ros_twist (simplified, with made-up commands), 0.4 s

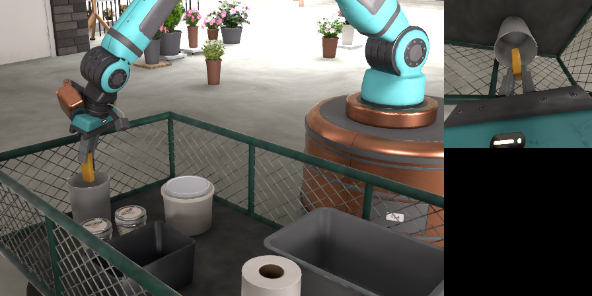R 952 -55 177, 22 -25 -94, 74 67 0, 15. Camera 1147 1094 603, -41 -85 -34, -90 44 -1

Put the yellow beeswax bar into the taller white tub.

twist: {linear: {x: -0.001, y: -0.001, z: -0.166}, angular: {x: -0.01, y: -0.02, z: -0.02}}
gripper: {position: 0.010}
